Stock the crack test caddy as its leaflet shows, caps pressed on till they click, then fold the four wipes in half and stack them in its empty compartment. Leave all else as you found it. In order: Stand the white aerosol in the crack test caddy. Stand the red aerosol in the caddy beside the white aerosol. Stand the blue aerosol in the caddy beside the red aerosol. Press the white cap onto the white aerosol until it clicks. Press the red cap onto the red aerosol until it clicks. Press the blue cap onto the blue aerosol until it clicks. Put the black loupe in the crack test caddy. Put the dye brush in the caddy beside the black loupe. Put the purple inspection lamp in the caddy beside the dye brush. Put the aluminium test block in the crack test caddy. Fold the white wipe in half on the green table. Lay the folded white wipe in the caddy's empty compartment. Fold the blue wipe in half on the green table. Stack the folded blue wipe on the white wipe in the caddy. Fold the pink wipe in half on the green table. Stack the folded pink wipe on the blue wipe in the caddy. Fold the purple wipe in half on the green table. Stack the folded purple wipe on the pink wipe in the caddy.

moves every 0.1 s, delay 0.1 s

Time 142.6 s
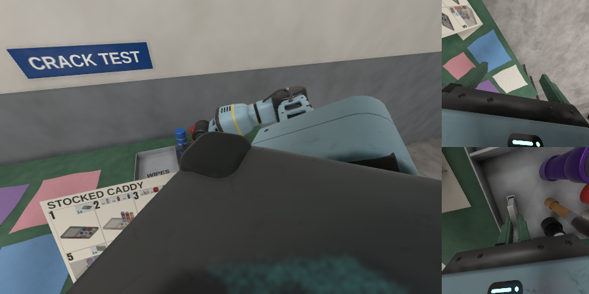C541 R481646376500600500469500595011e550558366 L355547228500600501454501411110e391526168 E437541

R500505500
R500505499
R500506500
R500507500
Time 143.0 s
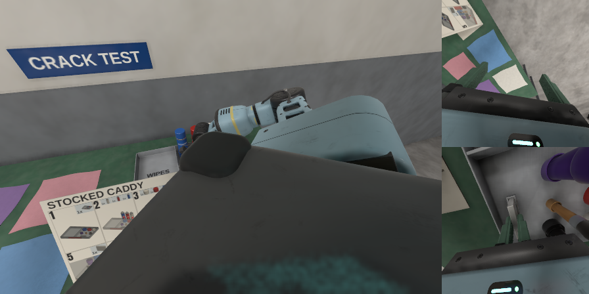C541 R481648376500600500469500595011e549559366 L355547228500600501454501411110e391526168 E437541

R500507500
R500506500
R500504500
hold
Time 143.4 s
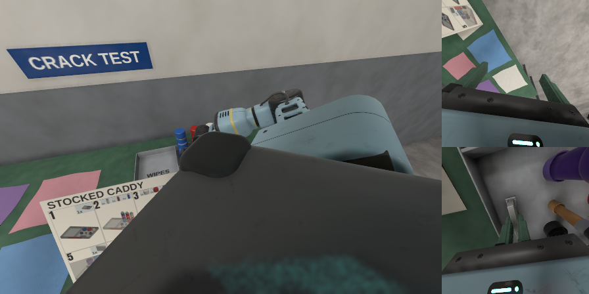C541 R481651376500600500469500595011e548560366 L355547228500600501454501411110e391526168 E437541

hold
hold
hold
R500501500499500500520
